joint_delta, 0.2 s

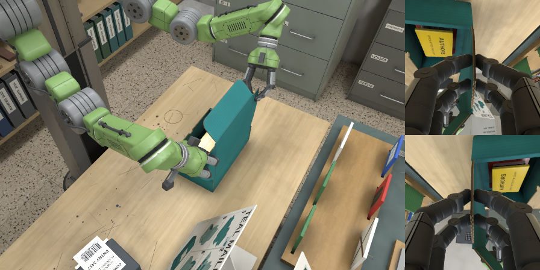R joints 12 24 43 48 94 -138 -116, 645 -159 184, 17 61 -78, -98 18 -7, 0, tips 19 -6 146, 18 7 146, -18 7 146, -18 -6 146. L joints 10 26 36 56 94 -139 -112, 646 137 185, 16 -60 -78, 98 17 8, 0, tips 18 7 146, 18 -6 146, -18 -6 146, -18 7 146. Torso joints 741. Base. Camera 900 -616 934, -32 55 -77, 85 52 1

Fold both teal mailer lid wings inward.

R497364521684412600590500t500514493i500480489m500479488r500523487 L496347582618393620560500t500486492i500521488m500522488r500478488 T502 B500500500
